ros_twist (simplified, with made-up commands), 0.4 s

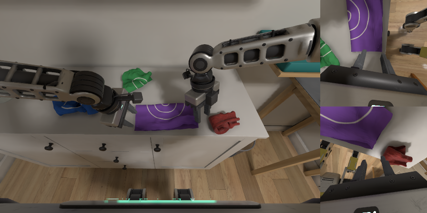R 365 -153 879, -25 -20 -95, 64 -77 0, 41. L 357 104 873, 19 -27 -94, -95 18 -24, 41. Base. Head 0 54. Camera 113 1 1286, 58 0 -81, 0 -100 0

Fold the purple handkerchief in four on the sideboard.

right_twist: {linear: {x: 0.013, y: -0.036, z: 0.028}, angular: {x: 0.15, y: -0.16, z: 0.11}}
right_gripper: {position: 0.041}
left_twist: {linear: {x: 0.019, y: -0.048, z: 0.010}, angular: {x: 0.02, y: 0.19, z: 0.59}}
left_gripper: {position: 0.041}
cmd_vel: {linear: {x: 0.000, y: 0.000}, angular: {z: 0.000}}
head: {pan: 0.00, tilt: 0.00}
